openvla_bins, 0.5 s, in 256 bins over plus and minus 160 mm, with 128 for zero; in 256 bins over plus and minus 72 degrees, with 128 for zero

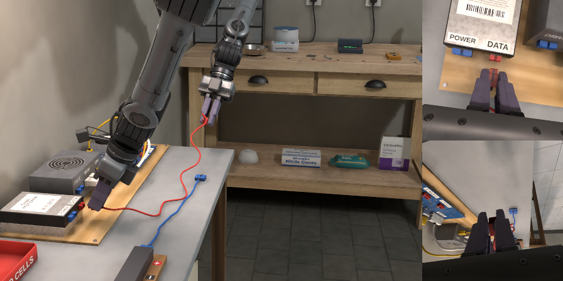R -12 -57 1571, -30 93 -21, 94 25 -24, 14. L -244 131 1191, -46 81 36, 17 -32 93, 14. Base. Camera 562, 0 -95 -33

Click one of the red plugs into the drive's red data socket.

128 128 128 128 128 128 0 122 128 129 128 128 129 0 128 128 128
